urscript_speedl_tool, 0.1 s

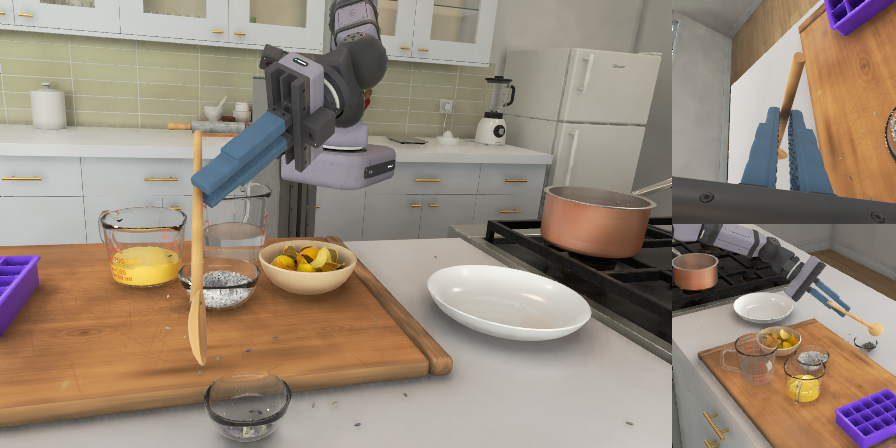R -122 112 504, -56 50 -66, 2 80 59, 10. Camera 303, 2 27 96, 100 -6 0

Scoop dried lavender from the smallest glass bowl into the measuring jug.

speedl(in_tool([-0.009, -0.009, 0.037, 0.09, -0.16, -0.39]), a=5)
rq_move(255)
